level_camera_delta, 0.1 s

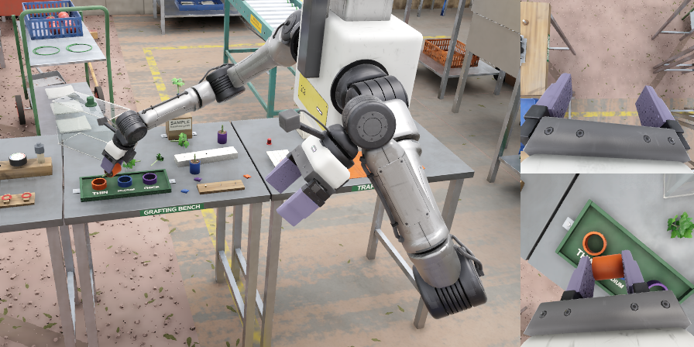R -415 928 1592, -44 87 21, 44 0 90, 41. L 64 492 767, -68 71 -16, -15 7 99, 94. Camera 1020, 3 51 86, 100 -5 0

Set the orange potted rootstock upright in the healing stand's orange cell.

R519469537499524497497 L500500500500500500500
